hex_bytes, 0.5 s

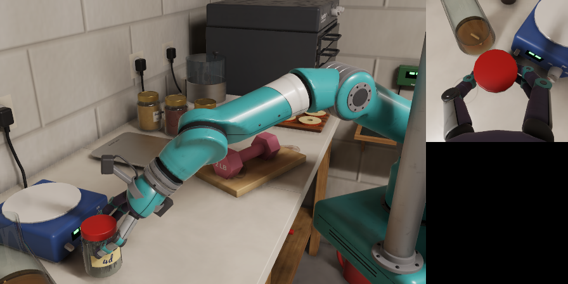R -177 399 536, -71 69 -14, -20 -1 98, 52, tips 0 -35 122, 10 31 123, -10 32 123. Camera 1372, 0 40 92, 100 1 0

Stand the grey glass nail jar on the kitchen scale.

8E08077157FF800801A71800800800800800800800800800
